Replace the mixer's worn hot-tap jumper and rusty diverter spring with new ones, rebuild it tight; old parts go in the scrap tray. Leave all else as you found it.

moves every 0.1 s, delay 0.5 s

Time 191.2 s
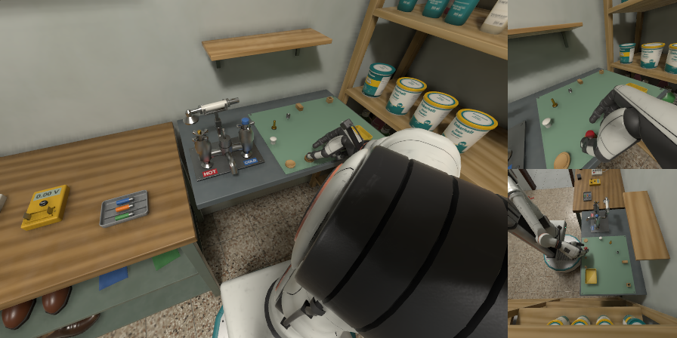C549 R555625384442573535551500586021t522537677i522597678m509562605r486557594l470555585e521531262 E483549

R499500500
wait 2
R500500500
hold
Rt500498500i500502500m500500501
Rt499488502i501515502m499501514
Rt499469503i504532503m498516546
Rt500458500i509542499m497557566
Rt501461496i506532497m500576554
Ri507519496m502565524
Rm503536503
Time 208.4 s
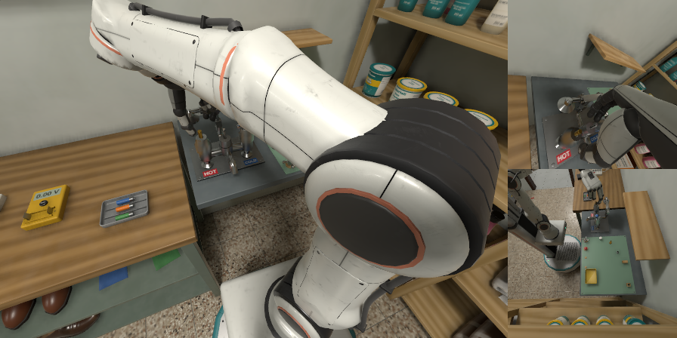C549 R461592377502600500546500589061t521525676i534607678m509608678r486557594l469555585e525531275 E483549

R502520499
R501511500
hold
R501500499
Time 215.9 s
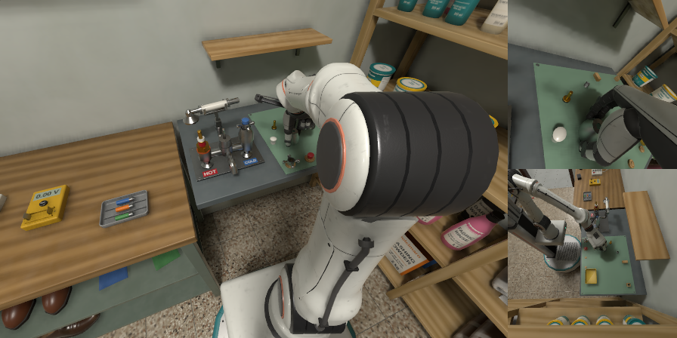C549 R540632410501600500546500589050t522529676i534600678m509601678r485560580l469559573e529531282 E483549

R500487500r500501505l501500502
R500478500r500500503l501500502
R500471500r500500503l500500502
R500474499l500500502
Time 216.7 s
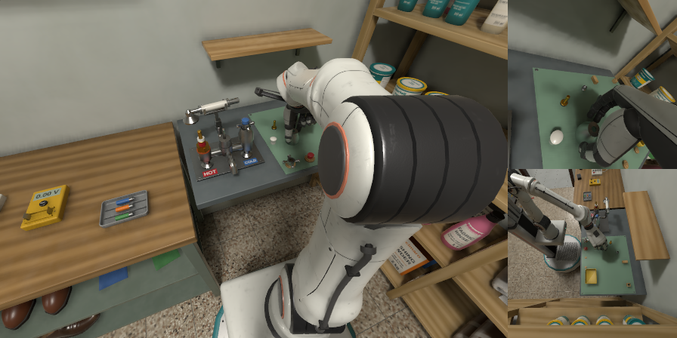C549 R540623410500600500546500589057t521527676i534606678m509605678r486557593l469557582e529531279 E483549

hold
R498493495500501500500t500502500i500496500m500497500
R494487489500503500500i500498500m500499500
R486480477501505499500t500509499i500495499m500496499r500500497l500500498
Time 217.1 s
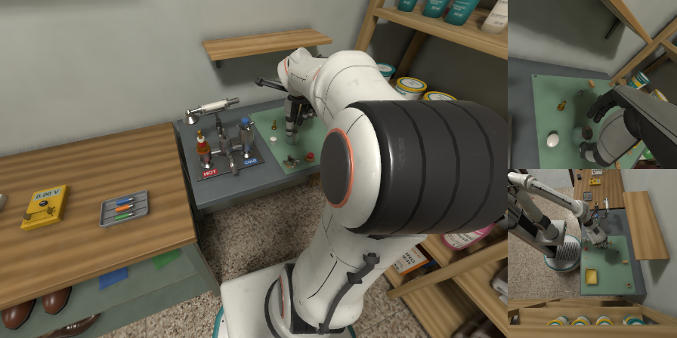C549 R540619410501600500546500589057t521527676i534606678m509605678r486557594l470556584e529531278 E483549

R477477468500508499500t500503500i500498500m500498500r499500500l500499500
R469475463500510499500t500506499i500495499m500496499r500500499l500500499
R466476463500511498500t500498500i500500501m500500501r500500501l501500501
R462478464500512498500i500501500
R458479468499513498500t500497501r500500501
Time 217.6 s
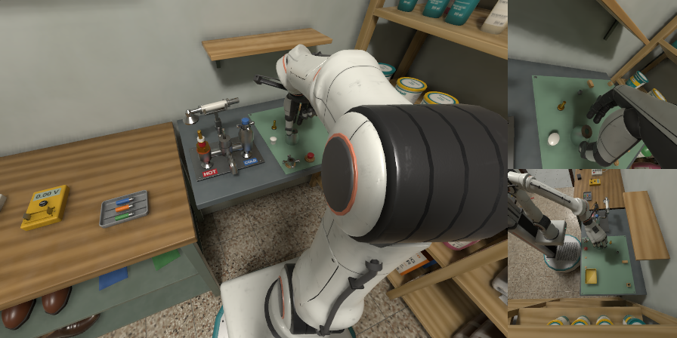C549 R538615407501600500549500587053t522529676i534603678m509603678r486557594l470556584e529531272 E483549

R455480472498513498500t500499501l500500501
R453481475498513499500
R451483478499513499500
R449484482499513499500
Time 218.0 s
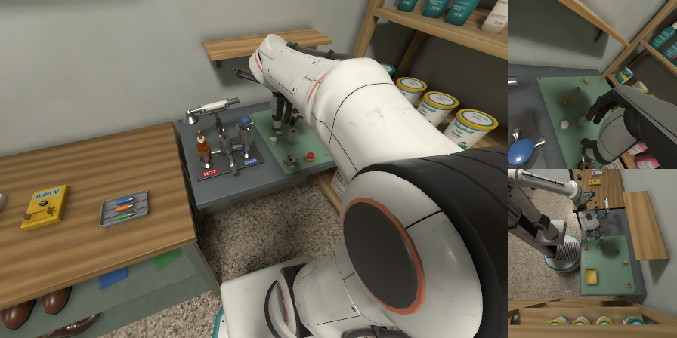C549 R524605391503600502562496579046t521533676i534600678m509601678r486557593l470556584e532531261 E483549

R447486487498513498500
R446488491498513498500
R444490496499513499500
R445493500499513499500
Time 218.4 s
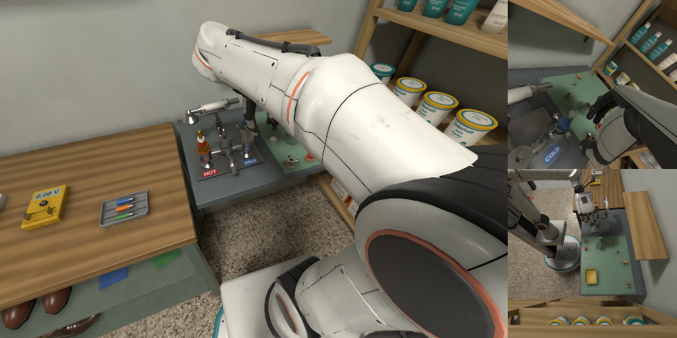C549 R505596380506600503576493564048t521532677i534601678m509602678r486557594l470556585e532531266 E483549

R449500505499511499500
R455508507499509499500
R472517506499506500500
R488525503
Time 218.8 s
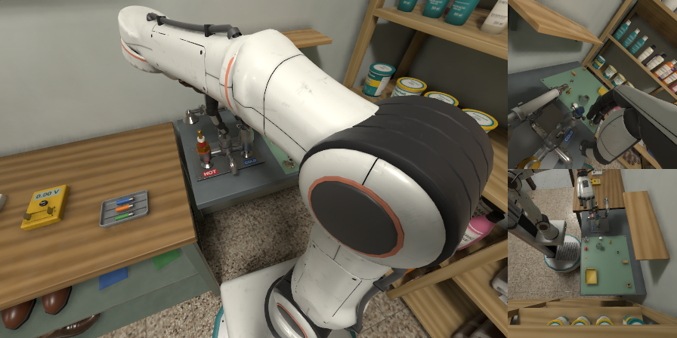C549 R482589374510599502588490547048t521532677i534601678m509602678r486557594l470556585e519532281 E483549

R499529501
R501532500
R501532499
R501528499
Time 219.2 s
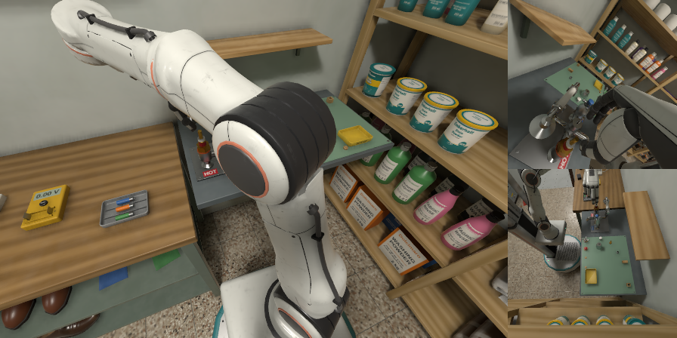C549 R461590376513599500594488533048t521532677i534601678m509602678r486557594l470556585e502538294 E483549

R501519499
R501511500
hold
R502500499
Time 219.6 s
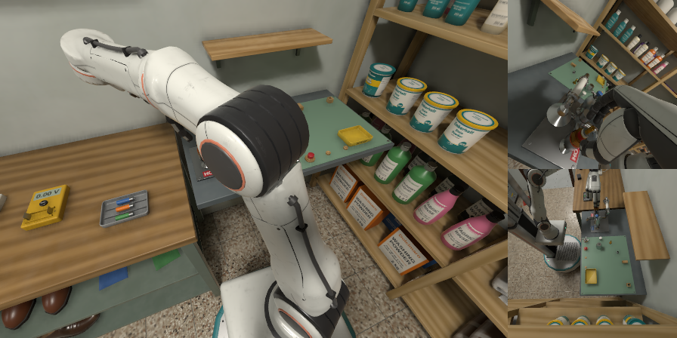C549 R460604377512599499594488532048t521532677i534601678m509602678r486557594l470556585e501539295 E483549

hold
hold
R501499500
hold
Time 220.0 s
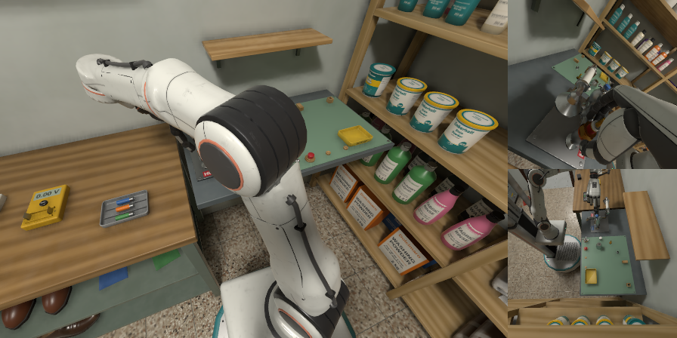C549 R460612377512599500594488532048t521532677i534601678m509602678r486557594l470556585e500539296 E483549

R502499500
hold
R502498500
hold
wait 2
